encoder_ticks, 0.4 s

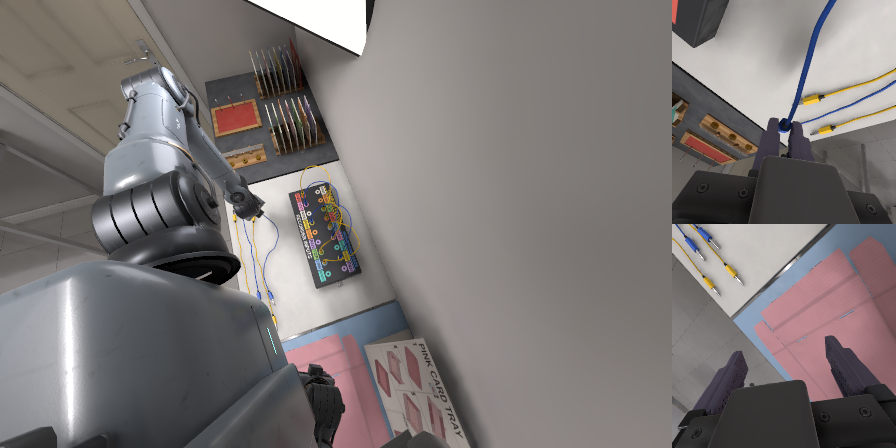R joints -48 14 -32 132 -20 -90 -1, 39 -54 228, -22 17 -96, 78 -57 -28, 94. L joints 0 83 -85 103 -6 -47 29, 64 582 123, 0 46 -89, -89 -41 -21, 15. Torso joints 706. Head 64 68. Camera 185 51 994, 16 34 -93, 90 -44 0
1501,2207,1681,3548,1817,1027,2036,94,2049,2996,1076,3220,1984,1516,2379,15,706,2776,2822

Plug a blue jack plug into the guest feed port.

1501,2207,1681,3548,1817,1027,2036,94,2001,2999,1075,3352,2146,1545,2557,0,706,2775,2822
